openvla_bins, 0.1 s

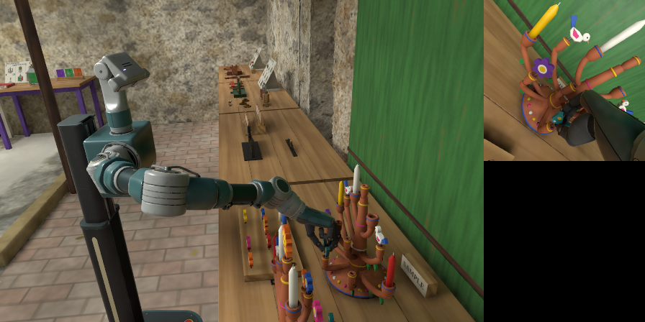R 238 245 999, 25 96 16, 97 -25 -2, 5, tips 16 38 123, 24 58 125, 7 58 125, -10 43 56, -22 42 50. Base. Camera 759, -6 -91 -40

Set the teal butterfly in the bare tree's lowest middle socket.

128 130 129 128 128 128 0 128 124 129 128 130 128 128 130 129 128 128 128 128 128 128 128 128 128
